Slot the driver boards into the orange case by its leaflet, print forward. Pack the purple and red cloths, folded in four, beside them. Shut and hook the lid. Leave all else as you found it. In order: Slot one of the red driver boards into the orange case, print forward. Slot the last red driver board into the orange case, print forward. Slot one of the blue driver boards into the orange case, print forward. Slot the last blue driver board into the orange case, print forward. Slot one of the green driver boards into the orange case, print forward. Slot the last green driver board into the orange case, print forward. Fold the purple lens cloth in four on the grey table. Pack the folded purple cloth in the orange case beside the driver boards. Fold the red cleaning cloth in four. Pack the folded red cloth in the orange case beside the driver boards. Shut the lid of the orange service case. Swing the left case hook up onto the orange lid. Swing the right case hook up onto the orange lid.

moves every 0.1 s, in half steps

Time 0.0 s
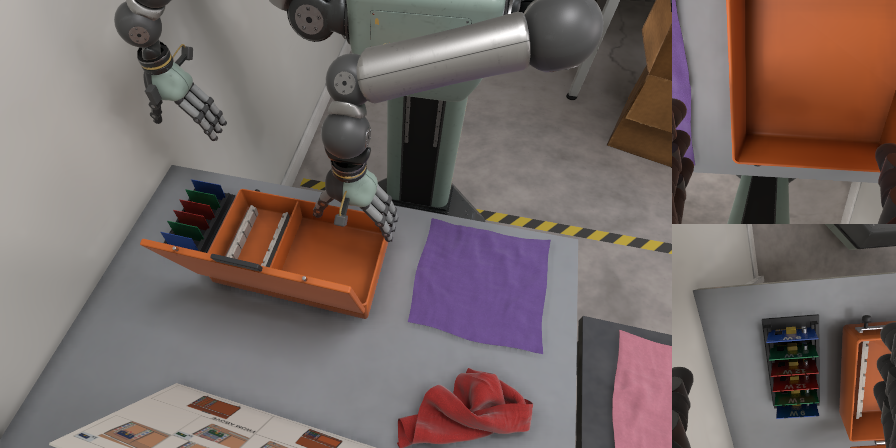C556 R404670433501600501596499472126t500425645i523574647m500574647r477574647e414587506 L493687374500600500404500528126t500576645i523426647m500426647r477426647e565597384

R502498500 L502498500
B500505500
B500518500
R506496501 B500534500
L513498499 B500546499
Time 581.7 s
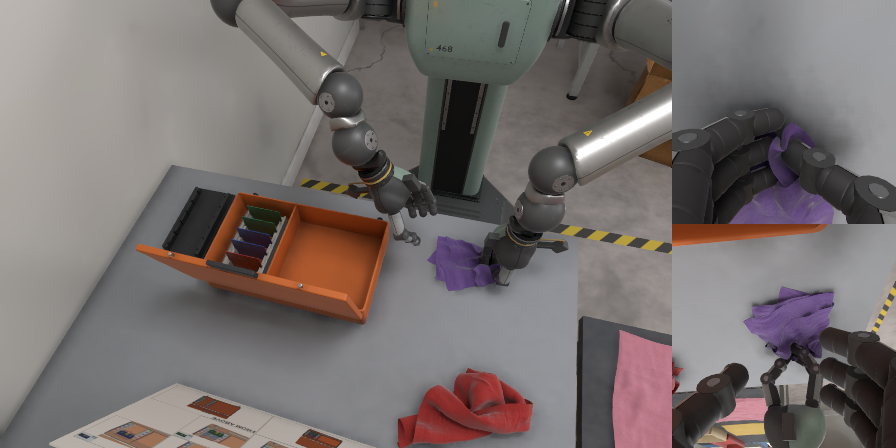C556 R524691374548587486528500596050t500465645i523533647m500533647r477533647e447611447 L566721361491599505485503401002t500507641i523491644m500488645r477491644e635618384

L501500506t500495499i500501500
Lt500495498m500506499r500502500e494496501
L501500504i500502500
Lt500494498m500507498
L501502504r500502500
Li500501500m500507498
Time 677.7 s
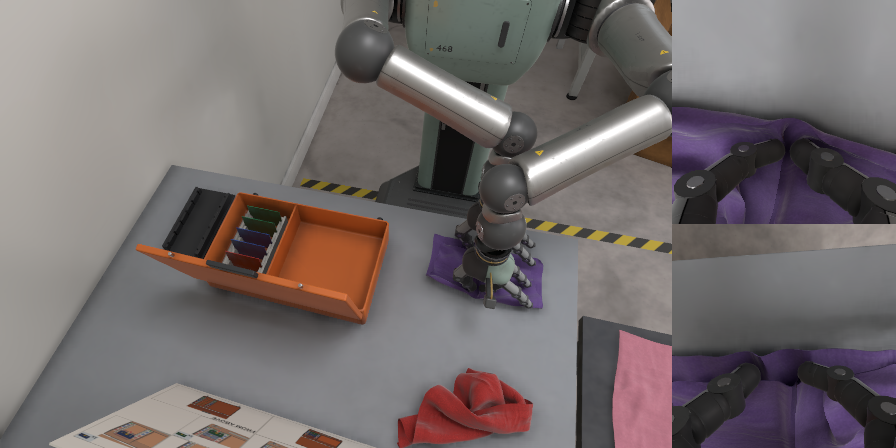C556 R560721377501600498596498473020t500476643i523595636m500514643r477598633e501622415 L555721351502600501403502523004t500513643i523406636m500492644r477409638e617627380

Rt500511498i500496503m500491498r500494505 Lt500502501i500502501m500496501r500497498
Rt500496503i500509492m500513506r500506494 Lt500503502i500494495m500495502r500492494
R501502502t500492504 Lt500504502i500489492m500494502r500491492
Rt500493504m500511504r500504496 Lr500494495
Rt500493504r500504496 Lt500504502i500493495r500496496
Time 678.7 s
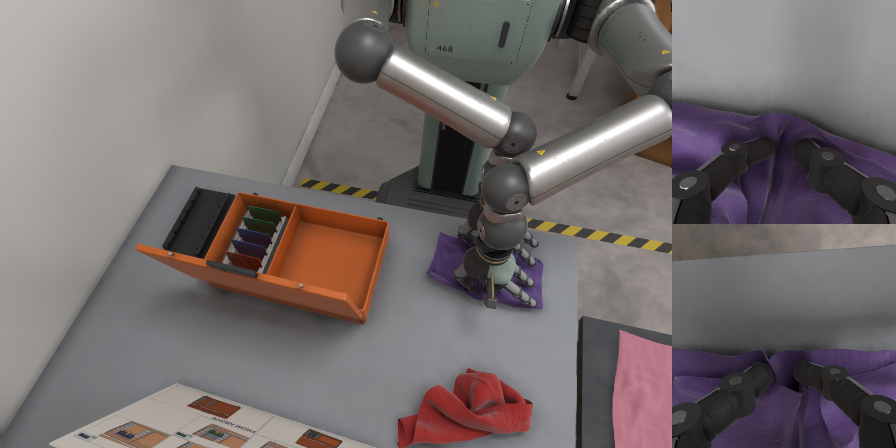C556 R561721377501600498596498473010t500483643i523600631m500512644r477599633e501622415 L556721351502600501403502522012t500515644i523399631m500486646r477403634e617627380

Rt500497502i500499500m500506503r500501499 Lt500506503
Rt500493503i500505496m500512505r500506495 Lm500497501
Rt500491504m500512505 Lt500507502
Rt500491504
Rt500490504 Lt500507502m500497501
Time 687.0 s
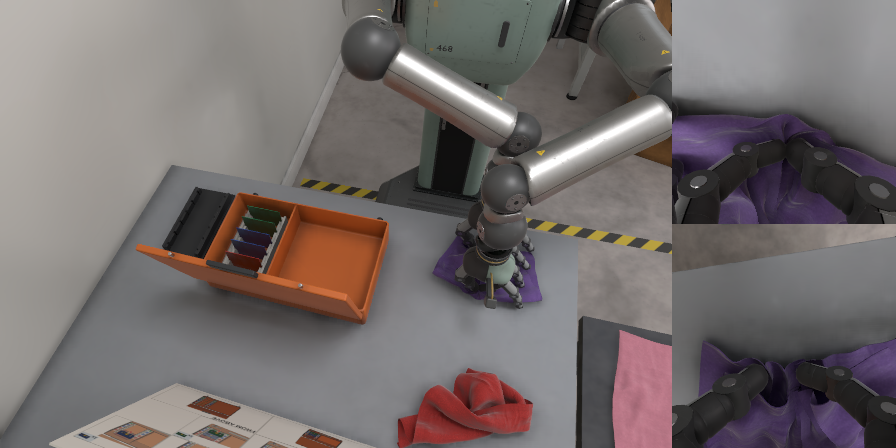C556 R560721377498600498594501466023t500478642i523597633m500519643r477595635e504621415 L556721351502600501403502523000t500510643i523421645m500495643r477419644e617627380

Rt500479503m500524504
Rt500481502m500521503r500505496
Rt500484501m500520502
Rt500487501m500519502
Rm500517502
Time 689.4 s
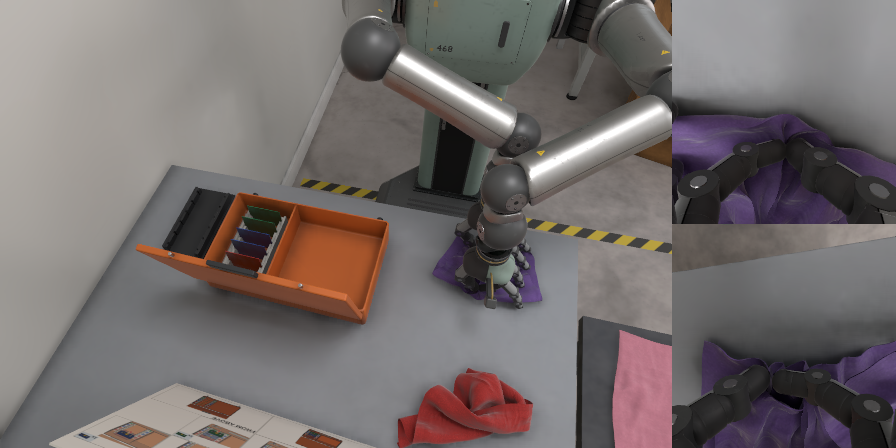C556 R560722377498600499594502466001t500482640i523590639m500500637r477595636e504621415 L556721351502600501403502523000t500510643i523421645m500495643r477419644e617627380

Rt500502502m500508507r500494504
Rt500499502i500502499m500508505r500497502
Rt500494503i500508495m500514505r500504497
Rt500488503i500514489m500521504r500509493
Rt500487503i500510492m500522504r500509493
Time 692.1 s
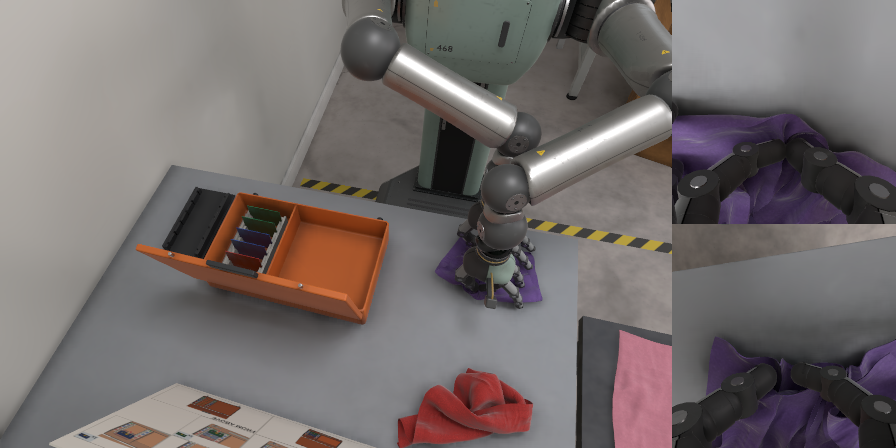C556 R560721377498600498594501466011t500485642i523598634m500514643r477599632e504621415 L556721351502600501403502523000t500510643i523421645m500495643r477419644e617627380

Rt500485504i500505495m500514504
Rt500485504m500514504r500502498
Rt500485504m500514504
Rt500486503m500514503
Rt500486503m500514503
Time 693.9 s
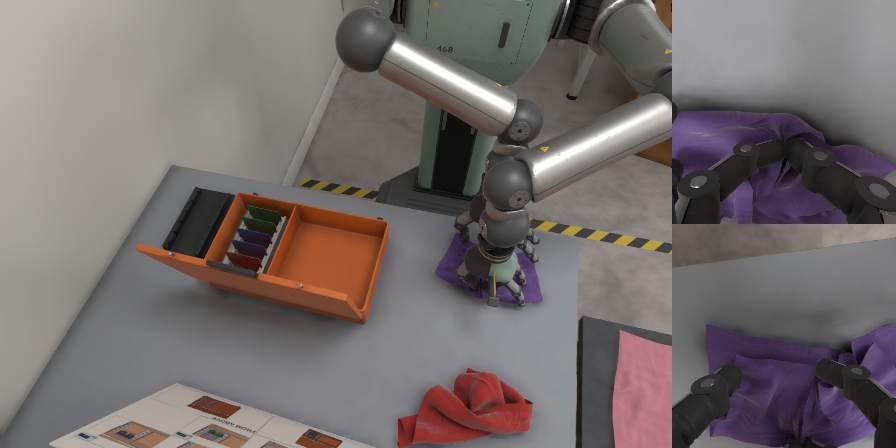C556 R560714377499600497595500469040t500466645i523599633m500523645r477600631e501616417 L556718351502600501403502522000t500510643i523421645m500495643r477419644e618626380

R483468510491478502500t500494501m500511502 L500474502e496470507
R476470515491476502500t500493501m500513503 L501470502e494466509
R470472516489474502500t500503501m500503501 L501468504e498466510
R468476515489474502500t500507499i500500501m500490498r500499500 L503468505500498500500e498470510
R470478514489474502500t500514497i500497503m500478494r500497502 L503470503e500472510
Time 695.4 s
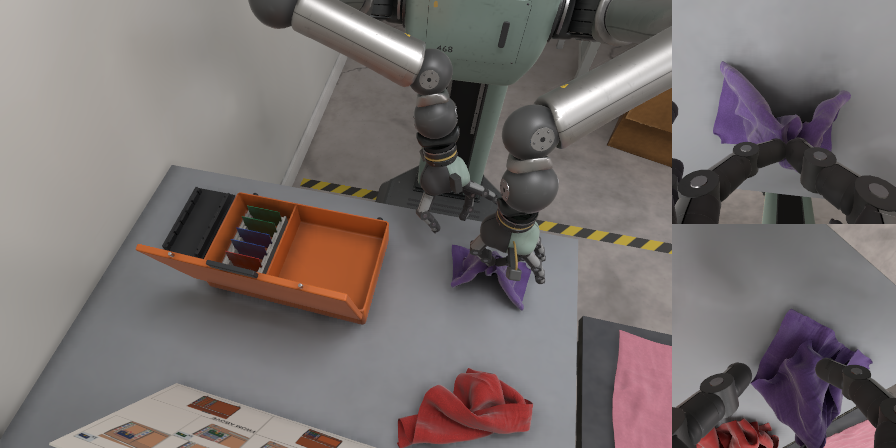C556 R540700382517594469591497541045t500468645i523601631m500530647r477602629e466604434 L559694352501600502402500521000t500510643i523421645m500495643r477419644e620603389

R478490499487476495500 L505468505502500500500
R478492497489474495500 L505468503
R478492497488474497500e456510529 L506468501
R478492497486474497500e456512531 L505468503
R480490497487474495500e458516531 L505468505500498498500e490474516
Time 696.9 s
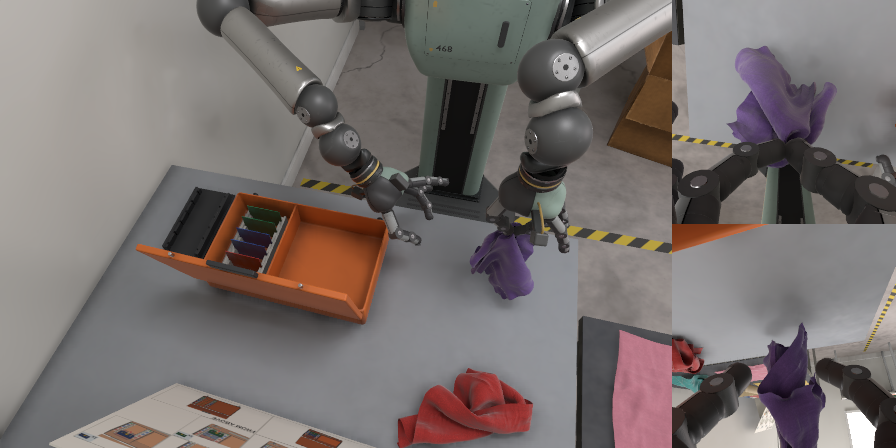C556 R525694374565570471543498590045t500468645i523601631m500530647r477602629e435622456 L562669353501600504402500519000t500510643i523421645m500495643r477419644e619586400

R491498488492482490500 L503476503
R493498488494486490500 L505480503500498500500
R494496490496488493500 L505482503
R496496493495490495500 L503486503
R499498496497492495500 L501490502
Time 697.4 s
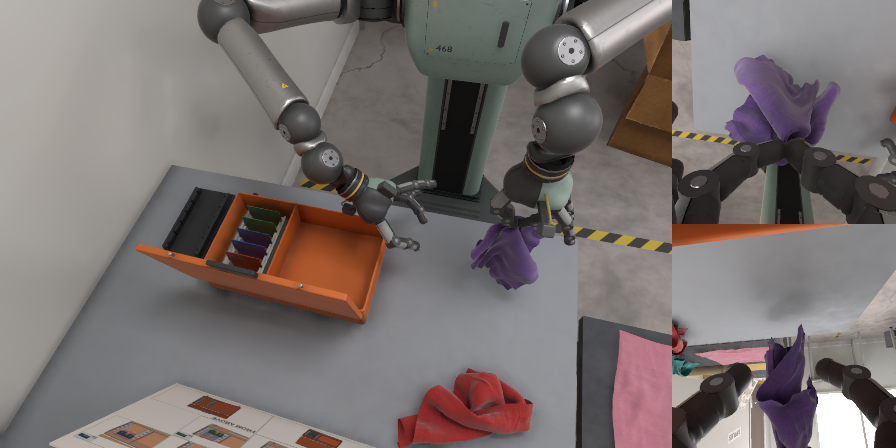C556 R523693371574563476530500595045t500468645i523601631m500530647r477602629e435626456 L562664354501600505402500518000t500510643i523421645m500495643r477419644e618584402

R499498498499496498500 L501494502
R500498500498498500500
hold
R501498502
hold
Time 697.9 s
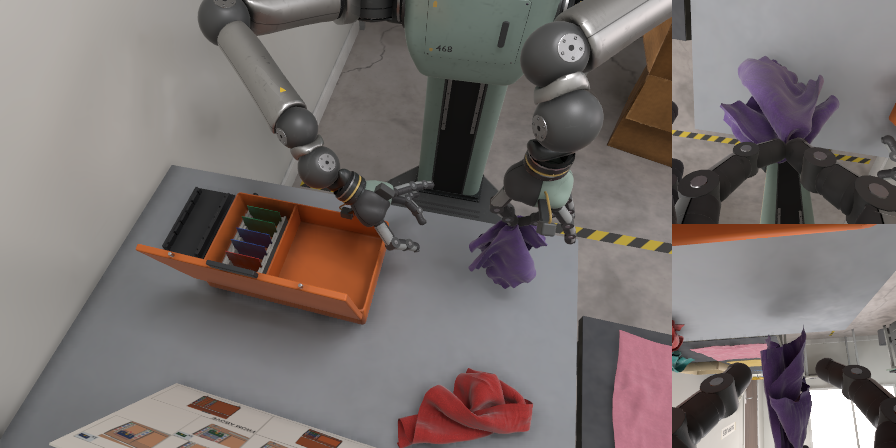C556 R523693371576562478528500596045t500468645i523601631m500530647r477602629e435626455 L562663354501600505402500518000t500510643i523421645m500495643r477419644e618584403

L502498500
hold
hold
hold
L503498503
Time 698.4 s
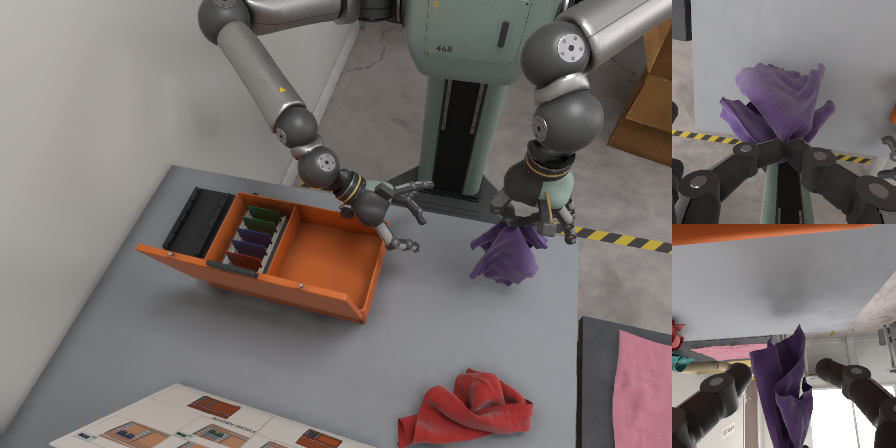C556 R523693371576562478528500596045t500468645i523601631m500530647r477602629e435626455 L562663354501600505402500518000t500510643i523421645m500495643r477419644e617584403

R504498501 L505498503
hold
R504498501
hold
hold
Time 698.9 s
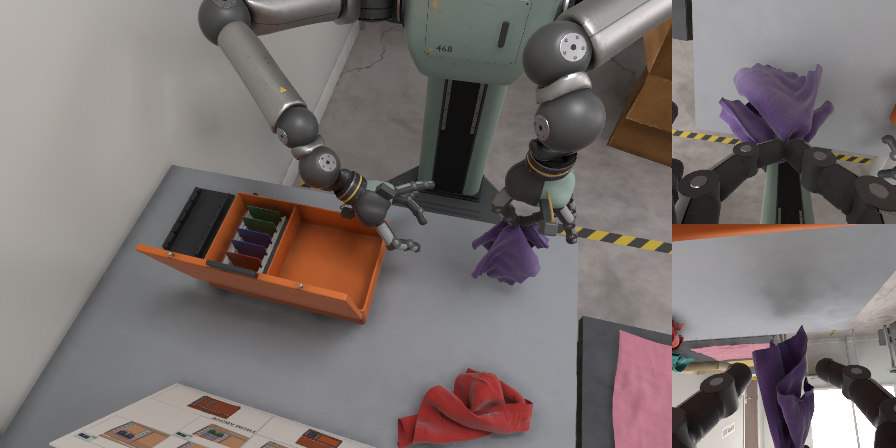C556 R523693371575562478528500596045t500468645i523601631m500530647r477602629e435626455 L563663354501600505402500518000t500510643i523421645m500495643r477419644e618584403

hold
hold
hold
hold
hold
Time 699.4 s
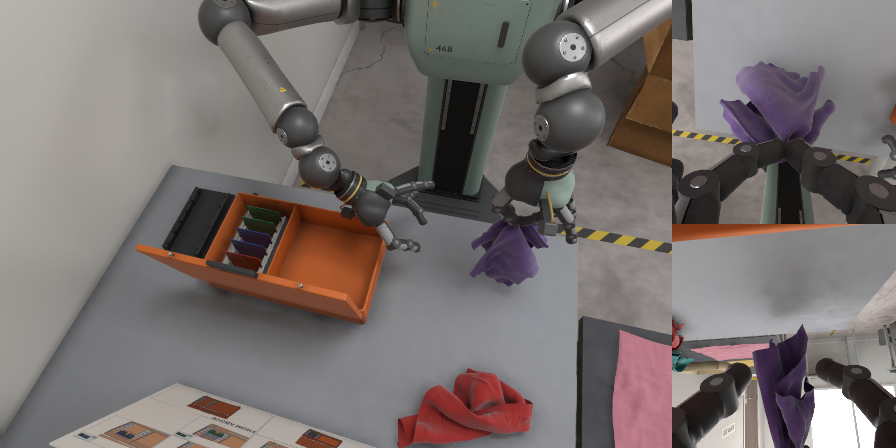C556 R523693371575562478528500596045t500468645i523601631m500530647r477602629e435626455 L563663354501600505402500518000t500510643i523421645m500495643r477419644e618584403

hold
hold
hold
hold
hold
hold
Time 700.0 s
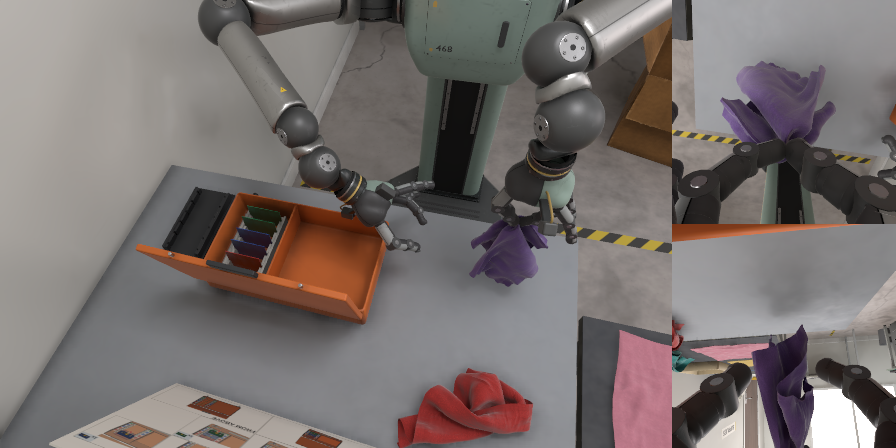C556 R523693371575562478528500596045t500468645i523601631m500530647r477602629e435626455 L563663354501600505402500518000t500510643i523421645m500495643r477419644e618584403

hold
hold
hold
hold
R504496499500498500500t500504500i500502498m500497500
R505494495500494500500t500507500m500493500
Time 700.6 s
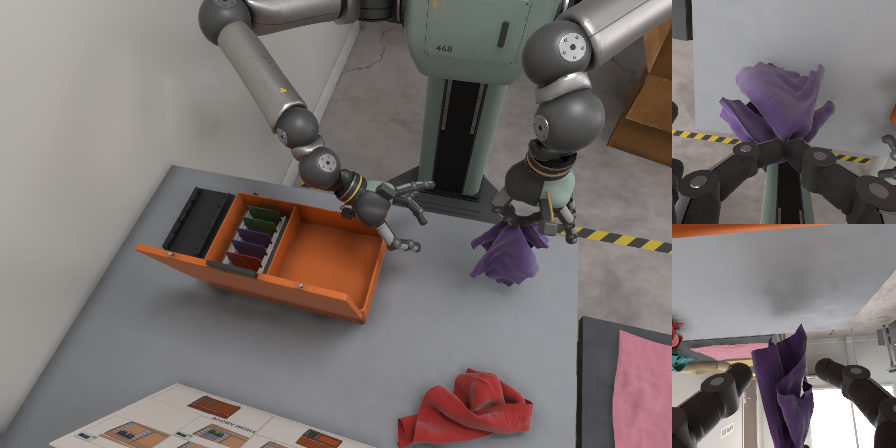C556 R524692370576562478527500596042t500469645i523601631m500529647r477602629e435626455 L563663354501600505402500518000t500510643i523421645m500495643r477419644e618584403

R511490490500490500500t500505500m500495500
R514488485500484500500t500506500m500495500
R519484482500480502500t500506500m500495500
R521482480500478502500t500503499i500502498m500497499
R523480479500478502500t500509497i500500499m500486496r500497502
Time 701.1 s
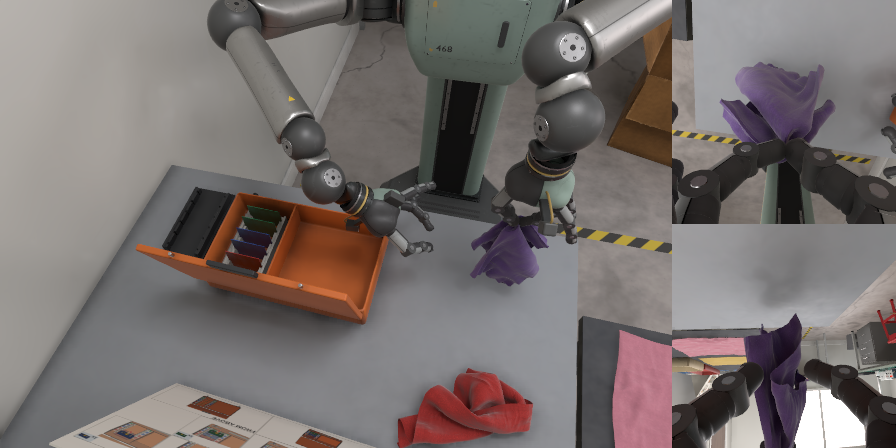C556 R528689366578562492511500599027t500477645i523600631m500521646r477602629e442624446 L563663354501600505402500518000t500510643i523421645m500495643r477419644e618584403

R523480479500478502500t500502500i500502498m500498500r500501500
R525480481500476502500t500506499i500502498m500493498r500499501
R524482483500476502500t500498501i500503498m500505502r500502499
R526484484500478502500
R528484484500478502500i500504496
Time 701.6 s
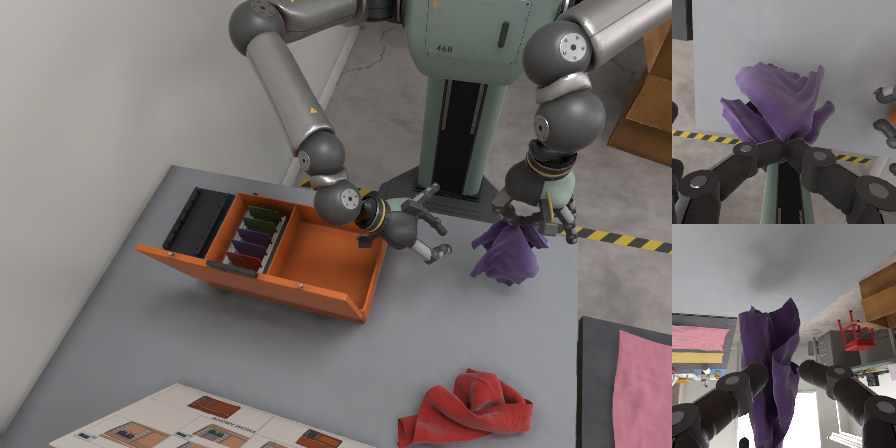C556 R534684361577563508489500599022t500479644i523600631m500519646r477603629e454620435 L563663354501600505402500518000t500510643i523421645m500495643r477419644e618584403

R528484484500478500500
R530482484500476500500
R532484485498476501500
R532484487498478501500
R529486488500480502500
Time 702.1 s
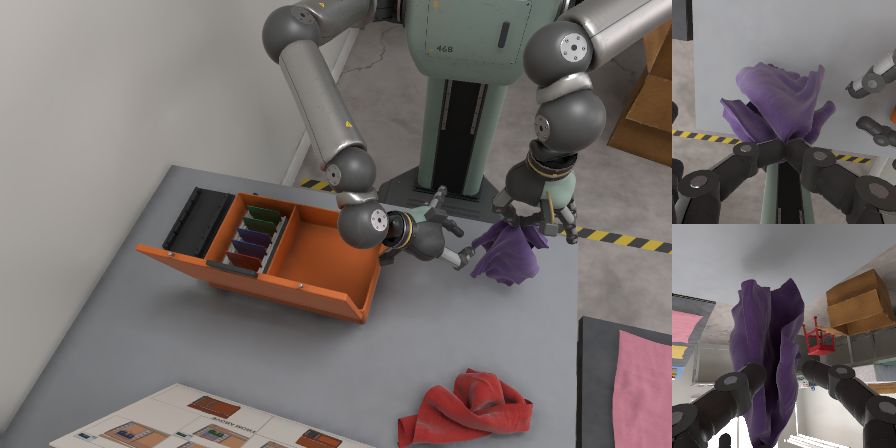C556 R542680356573564524468500595024t500478645i523602629m500520646r477603629e471618425 L563663354501600505402500518000t500510643i523421645m500495643r477419644e618584403

R527488490500482502500
R520492494500488502500
R511494498500492500500
hold
hold
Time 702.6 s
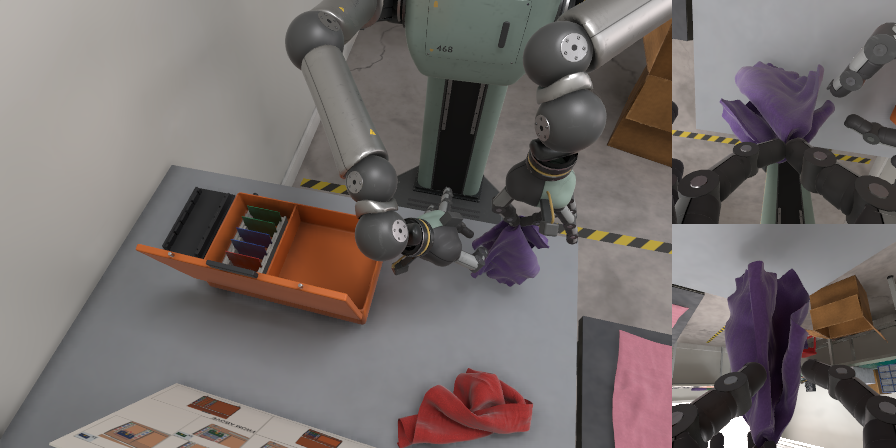C556 R546679355570564531460500592024t500478645i523603629m500520646r477603629e481619421 L563663354501600505402500518000t500510643i523421645m500495643r477419644e618584403

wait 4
R499500504
hold
hold
hold
R501500506
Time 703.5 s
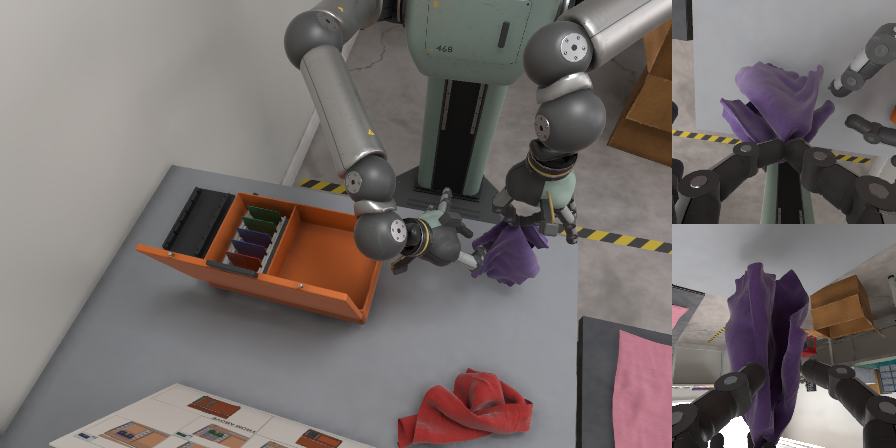C556 R545679355570564531460500592024t500478645i523603629m500520646r477603629e480619421 L563663354501600505402500518000t500510643i523421645m500495643r477419644e618584403

R504502511t500504499i500499501m500493498r500499501
R507506516t500501500i500500501m500499500
R510508519t500502500m500496499
R510510517t500508498i500495504m500489496r500497502
R511512515t500499500i500499500m500500501r500500499
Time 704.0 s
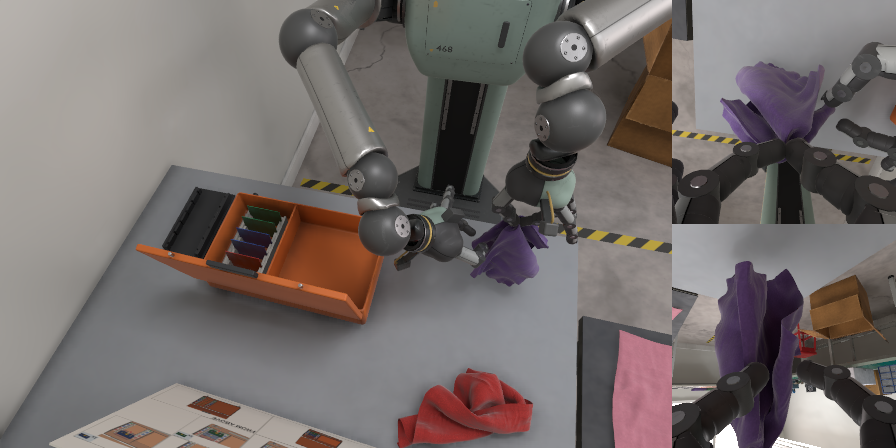C556 R547681358570564531460500592016t500481644i523600631m500514645r477601630e478618422 L563663354501600505402500518000t500510643i523421645m500495643r477419644e618584403

R513514513t500499501i500503497m500504502r500501499
R515514514i500502498
R516512510i500502498
R517512508i500502498m500501500
R515510508i500503498
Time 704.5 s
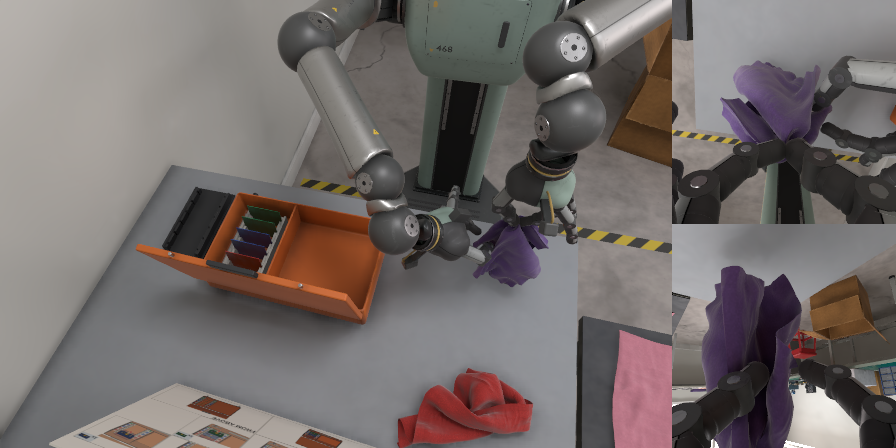C556 R551685361570564531460500592020t500480645i523596635m500518647r477603629e477620421 L563663354501600505402500518000t500510643i523421645m500495643r477419644e618584403

R509506504
R505502503i500504497
Ri500505496
R500498502
hold
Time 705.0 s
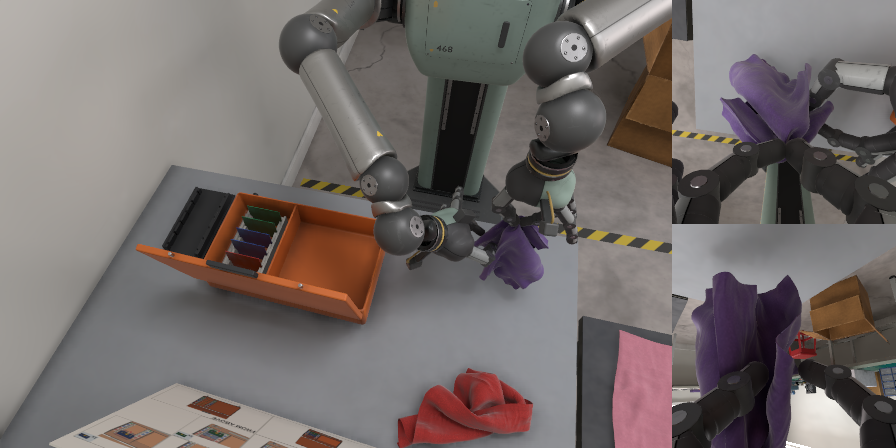C556 R553686361570564531460500592020t500480645i523601630m500518647r477602629e478620421 L563663354501600505402500518000t500510643i523421645m500495643r477419644e618584403

hold
hold
hold
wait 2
Rt500502500m500498500
Rt500505500m500495500
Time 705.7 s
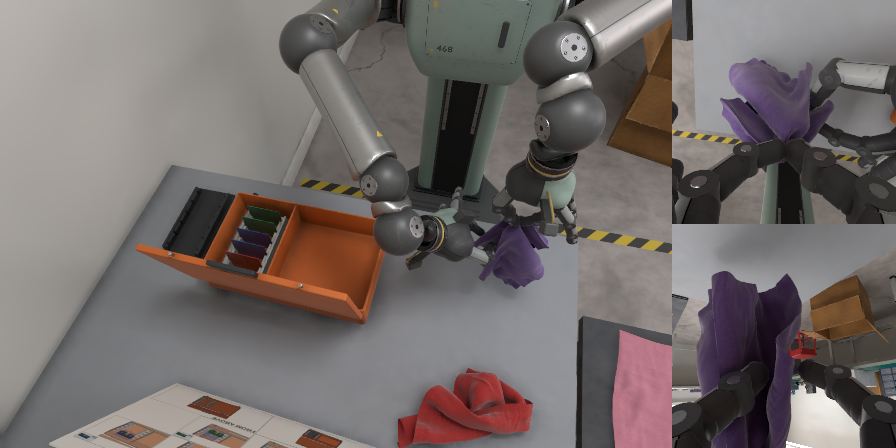C556 R552686361570564531460500592020t500480645i523603629m500518647r477602629e478620421 L563663354501600505402500518000t500510643i523421645m500495643r477419644e618584403

Rt500505500
Rt500505500m500495500
Rt500505500m500495500
Rt500505500m500495500
Rt500505500m500495500
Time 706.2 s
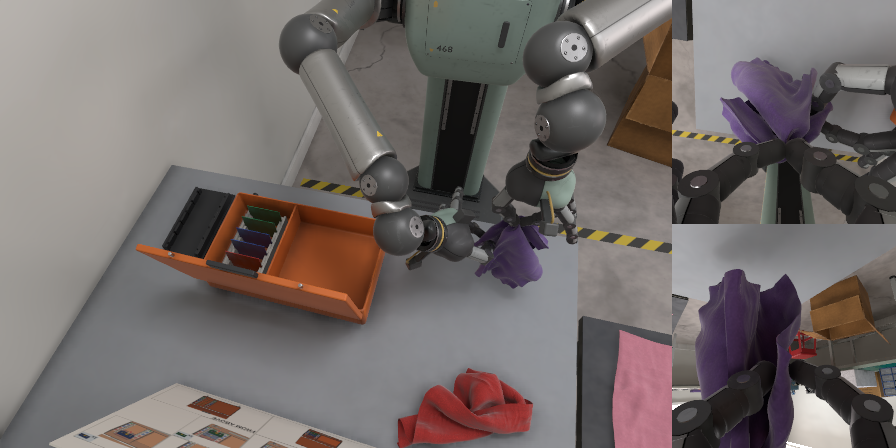C556 R552686361570564531460500592005t500487645i523603629m500510647r477602629e478620421 L563663354501600505402500518000t500509643i523421645m500495643r477419644e618584403

Rt500505500m500495500
Rt500505500m500495500
Rt500505500m500494500
Rt500506499m500493499
Rt500507499m500492499
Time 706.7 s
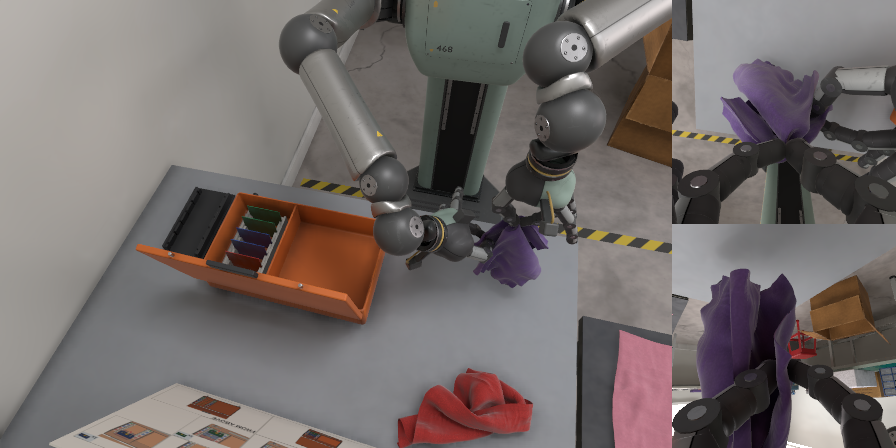C556 R552686361570564531460500592000t500491646i523603629m500507649r477602629e478620421 L563663354501600505402500518000t500509643i523421645m500495643r477419644e618584403

Rt500509496i500499501m500487494r500499501
Rt500517492i500496503m500475487r500495504
Rt500524486i500494505m500465477r500494505
Rt500525486i500494505m500464476r500494505
Ri500494505r500494505
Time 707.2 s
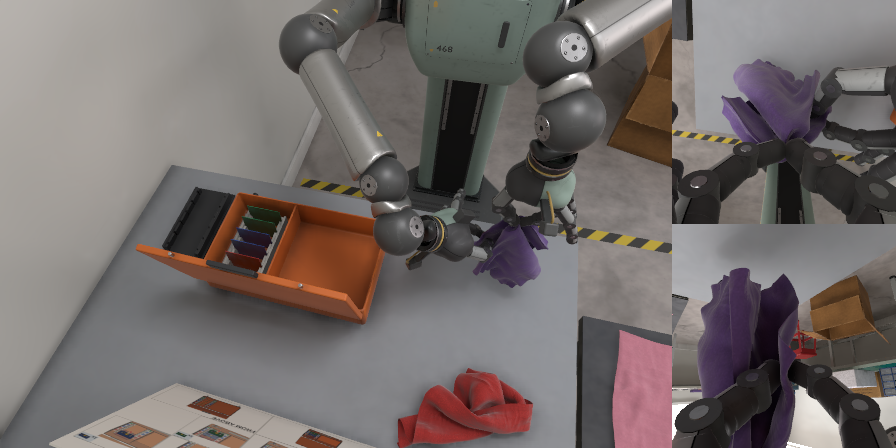C556 R552686361570564531460500592000t500491646i523598633m500507649r477597634e478620421 L563663354501600505402500518000t500510643i523421645m500495643r477419644e618584403

Ri500494505r500494505
Ri500493505r500493505
Ri500493504
Ri500496503
Ri500495503r500497502
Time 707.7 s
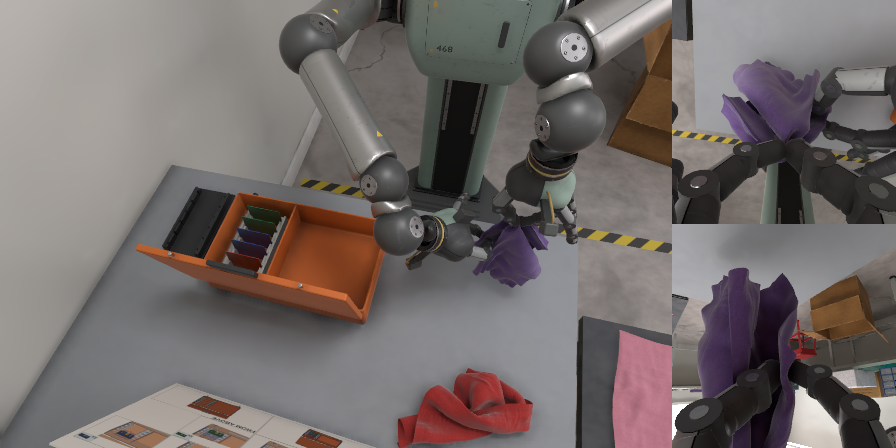C556 R552686361570564531460500592000t500491646i523588640m500507649r477589640e478620421 L563663354501600505402500518000t500509643i523421645m500495643r477419644e618584403

Ri500495503r500496502
Ri500498501
Ri500498501
Ri500498501r500496502
R497496503500502502500r500496502 L501500502500496500500
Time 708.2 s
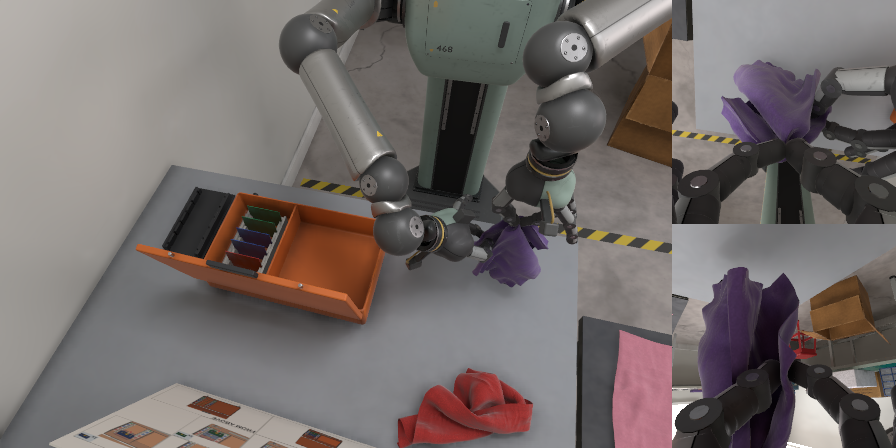C556 R552686361570564531460500592000t500491646i523584643m500507649r477583643e478620421 L563663354501600505402500518000t500509643i523421645m500495643r477419644e618584403

R495492505499506504500i500498501r500496502 L501500502502492499500
R488486506497510505500i500498501r500497501 L501498502502488499500
R484480507496512509500r500497501 L504498501504482501500e492502498
R480476508497516514500r500497501 L506498501504474501500
R479472510496520516500i500499500 L506498499504470501500m500523487
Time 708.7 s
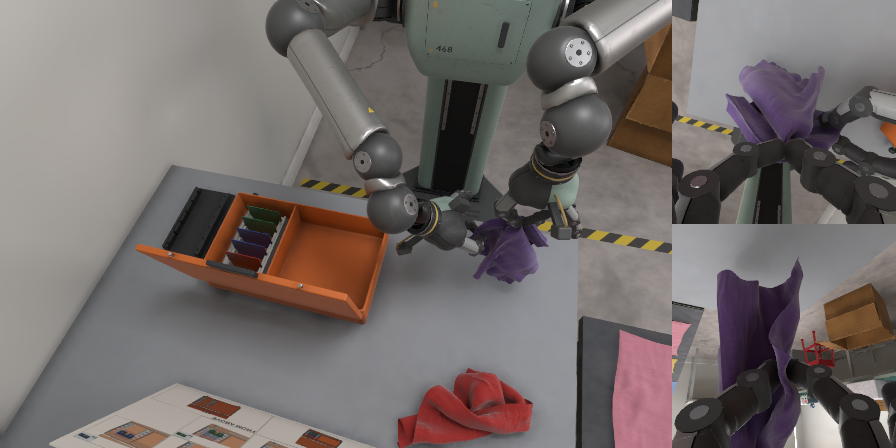C556 R548682362567571521471499596000t500492646i523582644m500507649r477578645e473614425 L564663353500600508400500501000t500509643i523421645m500495643r477419644e618584402

R478470507496520516500 L506498499506468501500
R480472506496520516500i500498500 L506498501506468499500e497506495
R486472505498520516500i500497501 L506500501506468499500t500483492
R491472504498522518500 L506498501504466499500e500502500
R493472503500522518500 L506498499504466501500
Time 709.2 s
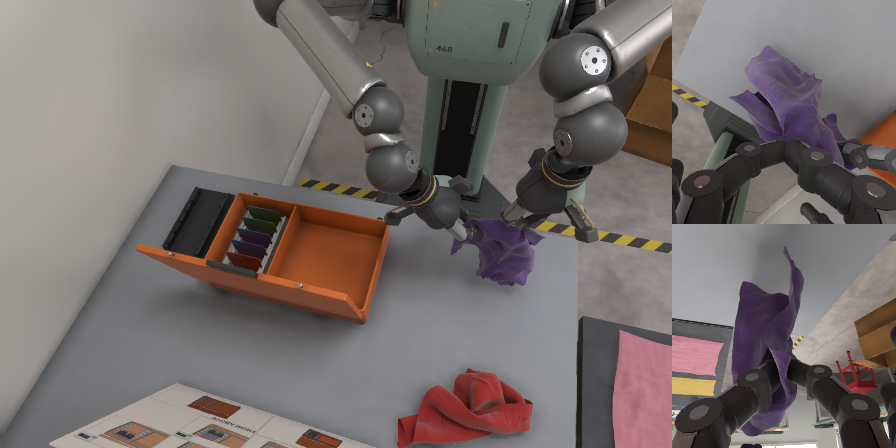C556 R544675362558581506491499600000t500492646i523579645m500507648r477578645e469604432 L565663353496599513405500470000t500507643i523421645m500497643r477419644e619585401

R493474504502520519500 L506498501502466500500t500484492i500501500
R495474503502520517500 L506500501502468500500m500522487
R496474501502520517500e524464512 L506500501502468500500t500501502i500476484m500497503r500478485e515504495
R494474501502520517500 L504498501501466502500t500499502m500499503e516498502
R495476503502520517500 L503498503500466502500
